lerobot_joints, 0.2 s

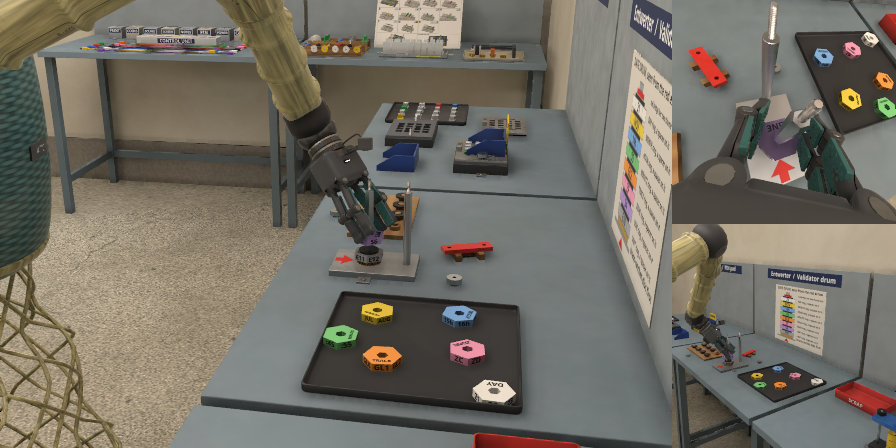R joints 120 -1 45 102 -100 -71 137, 766 54 85, 53 -41 -74, -61 -80 0, 47. Torso joints 659. Base. Camera 799 -1257 591, -7 93 -36, 100 7 -1
{"j1.pos": 119.8, "j2.pos": -0.5, "j3.pos": 45.3, "j4.pos": 102.0, "j5.pos": -99.9, "j6.pos": -71.2, "j7.pos": 137.0, "grip.pos": 42, "t1.pos": 658.5, "forward.pos": 0.0, "left.pos": 0.0, "turn_left.pos": 0.0}

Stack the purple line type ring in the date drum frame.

{"j1.pos": 118.5, "j2.pos": -1.1, "j3.pos": 44.5, "j4.pos": 101.6, "j5.pos": -101.0, "j6.pos": -70.7, "j7.pos": 138.1, "grip.pos": 33, "t1.pos": 659.6, "forward.pos": 0.0, "left.pos": 0.0, "turn_left.pos": 0.0}
